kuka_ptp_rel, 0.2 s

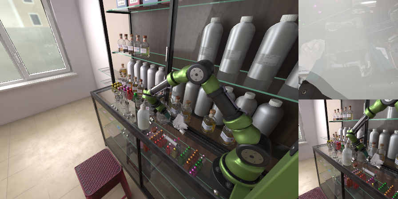R joints -6 41 -1 90 -58 76 -75, 452 -79 68, -10 -57 -82, 98 -18 0, 82. Camera 46 439 570, 62 -58 -52, -68 -73 0

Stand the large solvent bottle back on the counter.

GRIP(94.0)
